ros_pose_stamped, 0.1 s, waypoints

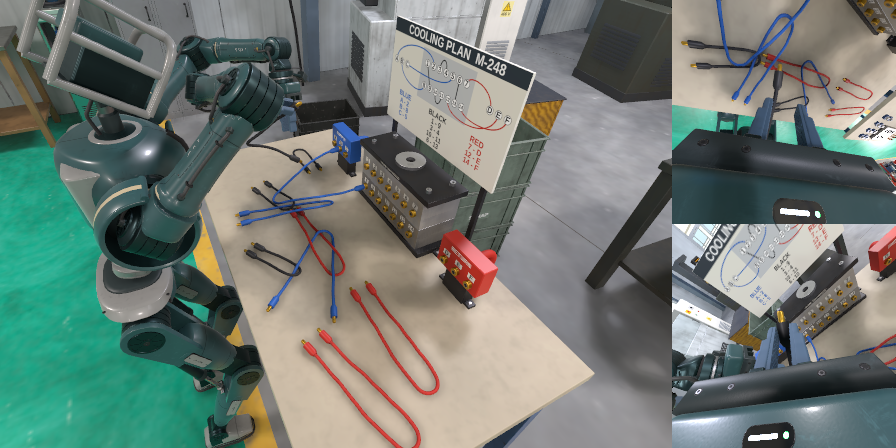R 414 25 405, 94 -8 -33, -24 -86 -46, 16. L 446 133 291, -4 -36 -93, 25 -91 34, 31. Base. Camera 140 -829 808, 32 67 -67, 90 -43 1
right_pose: {position: {x: 0.4135, y: 0.0247, z: 0.4049}, orientation: {x: -0.781, y: 0.238, z: -0.566, w: 0.119}}
right_gripper: {position: 0.0162}
left_pose: {position: {x: 0.4464, y: 0.1332, z: 0.2912}, orientation: {x: 0.975, y: 0.122, z: -0.043, w: 0.178}}
left_gripper: {position: 0.0314}
base: {forward: 0.0000, left: 0.0000, turn_left: 0.000}

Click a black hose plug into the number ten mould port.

right_pose: {position: {x: 0.4133, y: 0.0251, z: 0.4038}, orientation: {x: -0.782, y: 0.237, z: -0.565, w: 0.119}}
right_gripper: {position: 0.0000}
left_pose: {position: {x: 0.4482, y: 0.1353, z: 0.2628}, orientation: {x: 0.974, y: 0.150, z: -0.021, w: 0.166}}
base: {forward: 0.0002, left: 0.0005, turn_left: 0.000}
